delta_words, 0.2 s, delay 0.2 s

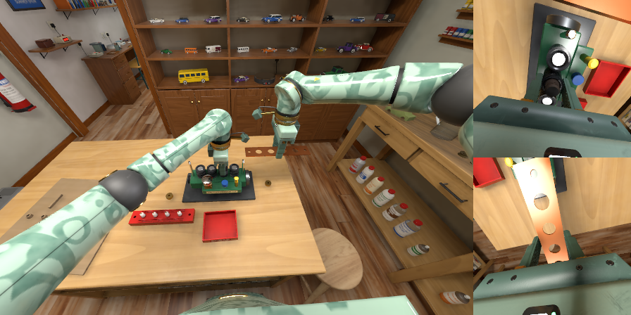R 145 383 409, 0 100 -1, -4 1 100, 45. L -54 472 400, -1 100 0, 4 0 -100, 37. Base. Camera 591, 0 72 70, 100 0 0

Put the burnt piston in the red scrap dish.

R right 0 tipaway 0 close 10 L down 5 close 37 B500500500
